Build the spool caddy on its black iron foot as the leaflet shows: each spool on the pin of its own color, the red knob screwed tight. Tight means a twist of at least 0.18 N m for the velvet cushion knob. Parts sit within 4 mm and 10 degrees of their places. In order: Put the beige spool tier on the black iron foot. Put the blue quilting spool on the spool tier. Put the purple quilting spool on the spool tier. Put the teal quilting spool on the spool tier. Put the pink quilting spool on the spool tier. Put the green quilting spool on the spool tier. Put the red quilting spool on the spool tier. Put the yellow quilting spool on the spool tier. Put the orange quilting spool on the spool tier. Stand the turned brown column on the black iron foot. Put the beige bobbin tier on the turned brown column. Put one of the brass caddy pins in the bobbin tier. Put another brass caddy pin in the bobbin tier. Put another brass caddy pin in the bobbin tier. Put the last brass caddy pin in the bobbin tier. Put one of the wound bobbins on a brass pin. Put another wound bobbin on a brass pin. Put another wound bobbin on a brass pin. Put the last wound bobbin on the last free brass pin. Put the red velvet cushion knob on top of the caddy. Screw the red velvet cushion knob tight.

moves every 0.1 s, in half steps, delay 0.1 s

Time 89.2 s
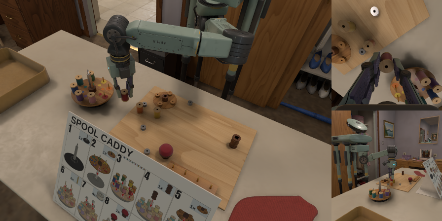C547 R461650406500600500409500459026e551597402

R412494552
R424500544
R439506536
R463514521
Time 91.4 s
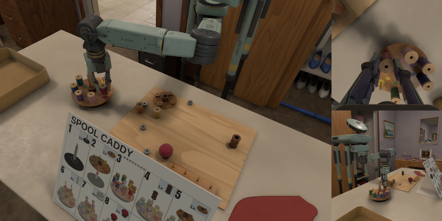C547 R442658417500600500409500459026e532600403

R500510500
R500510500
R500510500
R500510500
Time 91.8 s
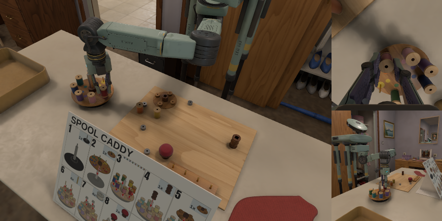C547 R442660417500600500409500459026e532601403

R500510500
R500508500
hold
hold
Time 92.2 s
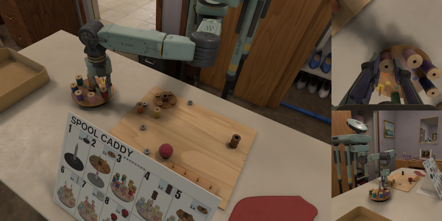C547 R442662417500600500409500459026e532602403

R500500500500500500510
hold
hold
hold
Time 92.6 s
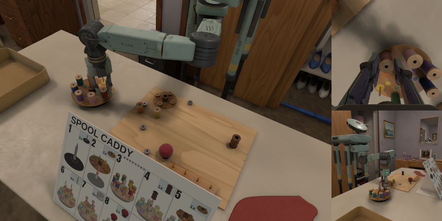C547 R442662417500600500409500459037e532602403

hold
hold
R502480499
R505458494500500500506
R523442477
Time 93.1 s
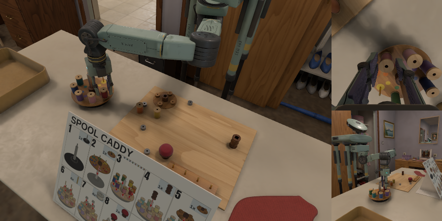C547 R442659417500600500409500459036e532600403

R543442457500498500500
R562462439
R574488431
R583508437502498499500
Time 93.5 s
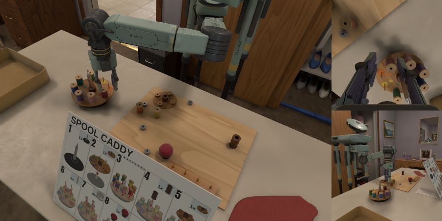C547 R453649407499600500409499458042e545597402

R591514445
R600516461
R603516476499498498500
R606516494
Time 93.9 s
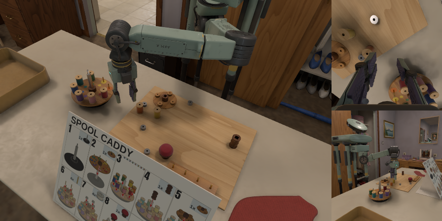C547 R473652397499600500409499458042e566599403

R601516504
R589520508
R569524507
R543528506
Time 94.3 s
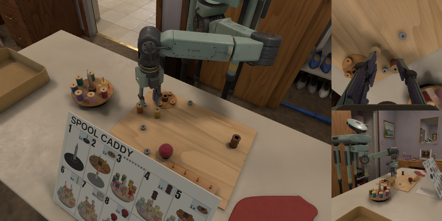C547 R494656398499600499410499457042e585602408

R518524502
R506516501
hold
R500500500
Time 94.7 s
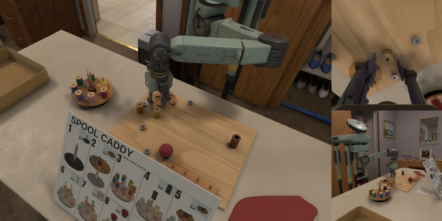C547 R498661398500600500410500457042e587603408

hold
R500502500
R499512498
R496524498
R496526498
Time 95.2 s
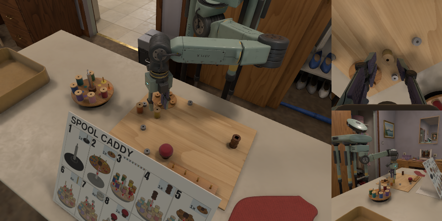C547 R497662398500600500410500457042e587605408

R499524498
R500520500
R500518500
R500510500
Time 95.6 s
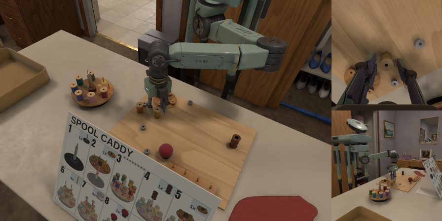C547 R497667398500600500410500457042e587607407

hold
hold
R500500500500498500478
hold
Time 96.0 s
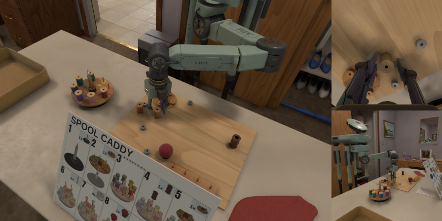C547 R497668398500600500410500456042e587607407

hold
hold
hold
hold
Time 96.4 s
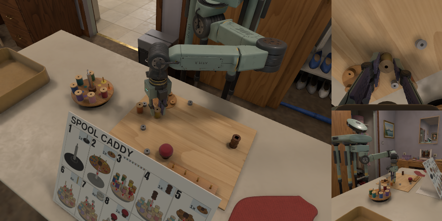C547 R497668398500600500410500456027e587607407

hold
R500500500500500500492
hold
hold
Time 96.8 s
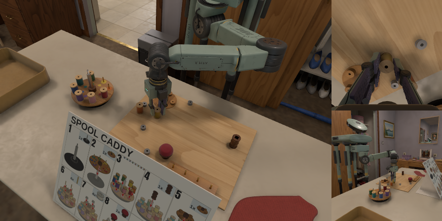C547 R497668398500600500410500456026e587607407

hold
hold
R498480504
R492460513
R477450536
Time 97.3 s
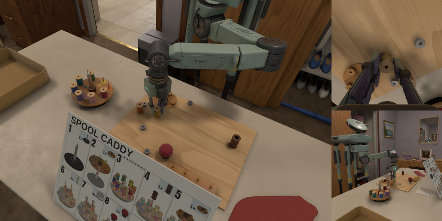C547 R496664399500600500410500456026e586605407

R460450561500502500500
R447462577
R441474583
R437482584
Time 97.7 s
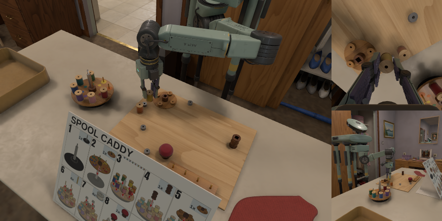C547 R484655416500600499410500457026e576598405

R430484581
R422484573503502500500
R412484562
R407486551
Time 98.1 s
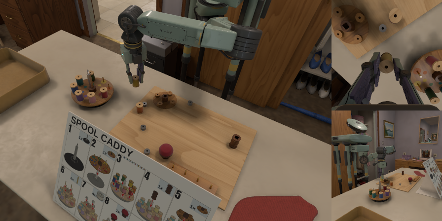C547 R469652430501600500409501458026e555593403

R402486542
R399486534
R400490529
R411498524500502503500
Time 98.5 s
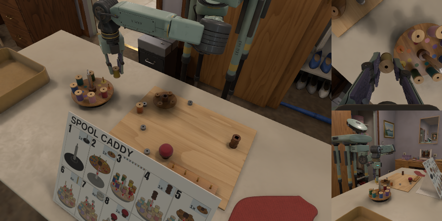C547 R447649438501600501409501458026e532591406

R427506518
R455514510
R478520503
R493514500
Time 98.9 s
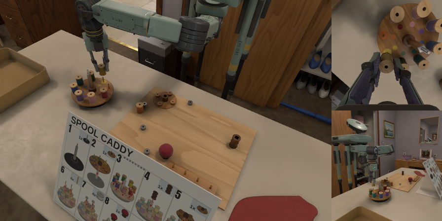C547 R437652441500600500409500458026e521593409

hold
hold
hold
R500502500
R501504502
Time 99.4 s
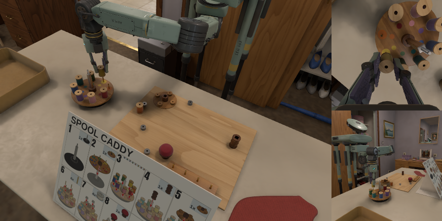C547 R436652441500600500409500458026e521593408

R501506502
R501508502
R500510500
R500512500
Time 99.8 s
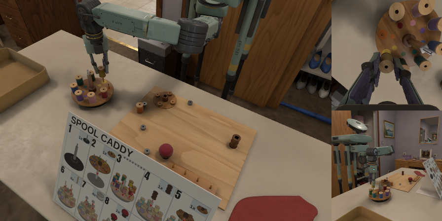C547 R436654441500600500409500458026e521594408

R500512500
R498512501
R500510500
R500510500
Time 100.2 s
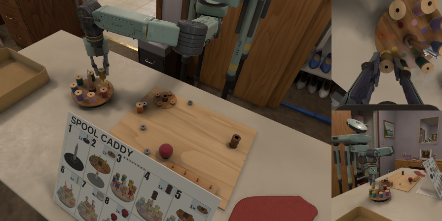C547 R436657441500600500409500458026e521595408

R500510500
R500512500
R500512500
R500510500
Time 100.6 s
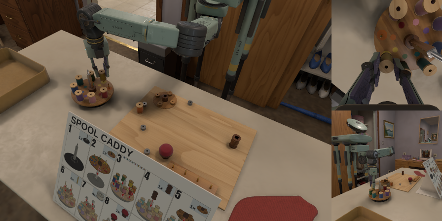C547 R436659441500600500409500458026e521596408

R500510500
R500510500
R500510500
R500512500
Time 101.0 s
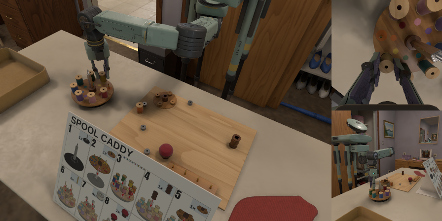C547 R436661441500600500409500458026e520597407

R500510500
hold
hold
R500502500499500498510
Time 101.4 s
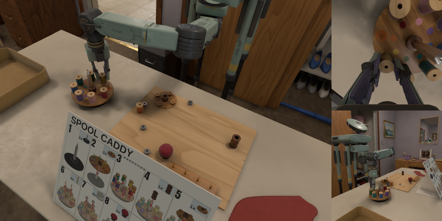C547 R436662441500600500409500458026e520598407

hold
R500500500500500500500
hold
hold
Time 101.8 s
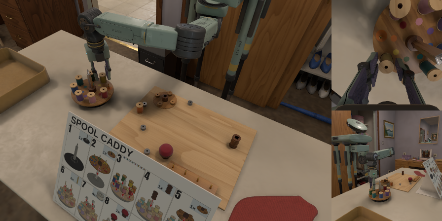C547 R436662441500600500409500458036e520598407

hold
R502480499
R504458492500500500507
R511442470
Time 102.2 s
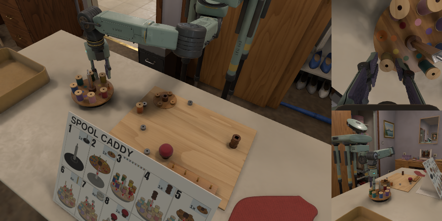C547 R437656440500600500409500458037e521596408

R522442448
R532462424500498500500
R541488409
R552506407
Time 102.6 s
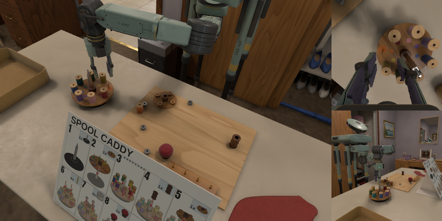C547 R443650426500600500409500458043e531593405

R562514414
R575516430
R587516443
R594514456
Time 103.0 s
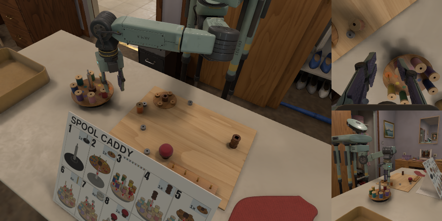C547 R459653410500600500409500458043e550596402

R593516469500498500500
R583522478
R568526481
R539526489
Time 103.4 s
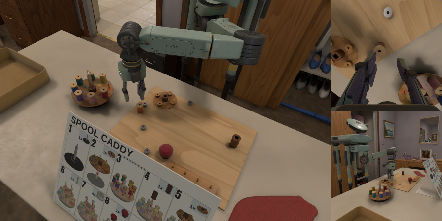C547 R477657404499600500410499457043e568599403

R518524494
R506516498
hold
hold
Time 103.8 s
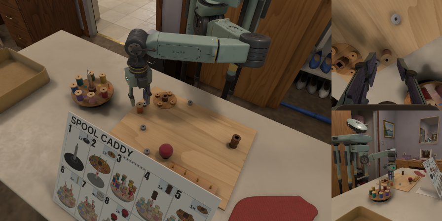C547 R480661404500600500410500457043e570601403

hold
R498512501
R498522501
R498528501
R500524500
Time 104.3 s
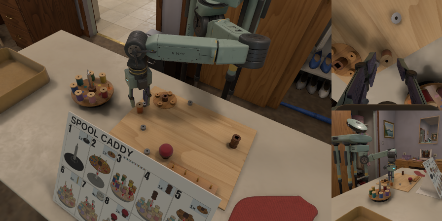C547 R479664404500600500410500457043e570602403

R500520500
R500516500
hold
hold
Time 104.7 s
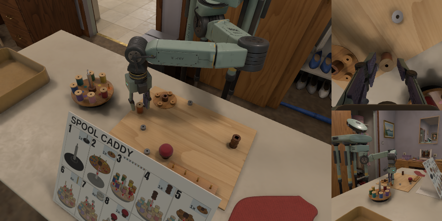C547 R479668404500600500410500457043e570604402

R500500500500500500477
R500500500
hold
hold
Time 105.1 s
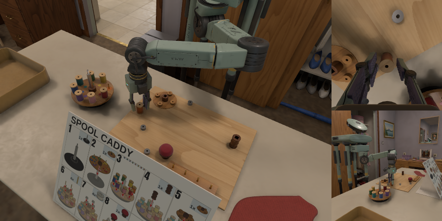C547 R479668404500600500410500457034e570604402

hold
hold
hold
R500500500500500500492
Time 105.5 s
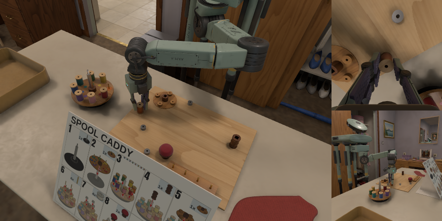C547 R479668404500600500410500457026e570604402

hold
hold
hold
hold
R492484506
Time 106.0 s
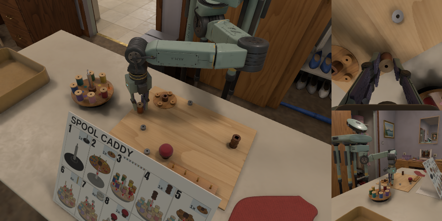C547 R479668404500600500410500457026e570604402

R479466515
R457456533
R437456550
R426458558
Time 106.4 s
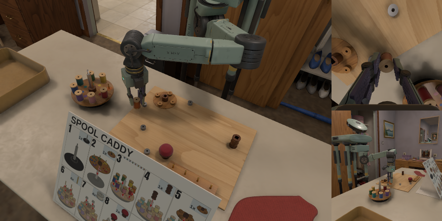C547 R473661409500600500410500457026e561599402

R419460562500498500500
R418464561
R421468561
R429478555
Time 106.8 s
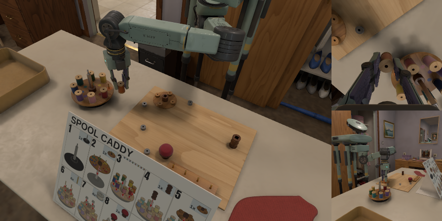C547 R455652422501600500410500456026e541594404

R442490543
R461502528
R480512514
R495512506
